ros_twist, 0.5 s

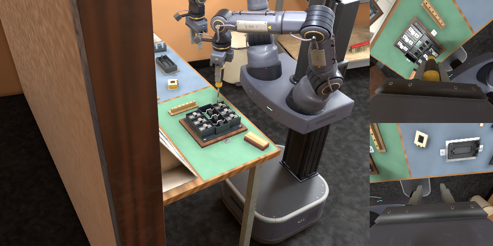R 339 -290 1028, 0 0 -100, 0 -100 0, 45. L 415 18 1061, 0 0 -100, -75 -66 0, 29. Base. Camera 1146 1091 1915, -36 -67 -64, -88 48 0

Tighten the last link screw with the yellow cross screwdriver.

right_twist: {linear: {x: 0.000, y: 0.000, z: 0.000}, angular: {x: 0.00, y: 0.00, z: 0.00}}
right_gripper: {position: 0.045}
left_twist: {linear: {x: 0.003, y: 0.000, z: 0.000}, angular: {x: 0.01, y: 0.01, z: -1.99}}
left_gripper: {position: 0.000}
cmd_vel: {linear: {x: 0.000, y: 0.000}, angular: {z: 0.000}}
